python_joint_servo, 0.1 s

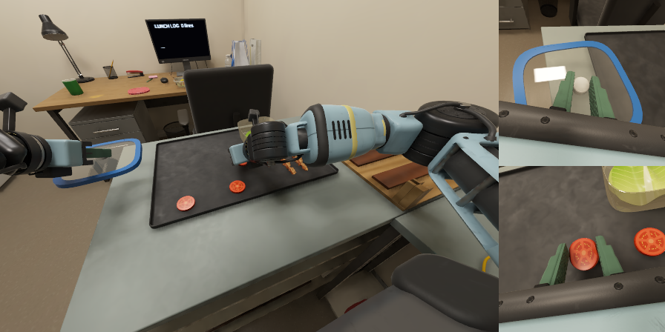R joints 131 42 -97 113 -135 70 79, 642 -164 51, 74 4 -67, 5 -100 0, 40. L joints 118 49 -70 105 -122 60 37, 681 191 131, 74 -31 -59, -38 -92 0, 22. Torso joints 247. Base. Head -22 41. Camera 240 -31 374, 70 -28 -66, -37 -93 0
right.servo_j([2.287, 0.726, -1.699, 1.967, -2.362, 1.223, 1.372])
right.gripper.move(0.040)
left.servo_j([2.061, 0.847, -1.218, 1.833, -2.133, 1.040, 0.653])
left.gripper.move(0.022)
torso.move(0.247)
base.move(0.000, 0.000, 0.000)
head.move(-0.376, 0.717)

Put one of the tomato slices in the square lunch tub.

right.servo_j([2.302, 0.732, -1.689, 1.955, -2.333, 1.224, 1.350])
right.gripper.move(0.039)
left.gripper.move(0.014)
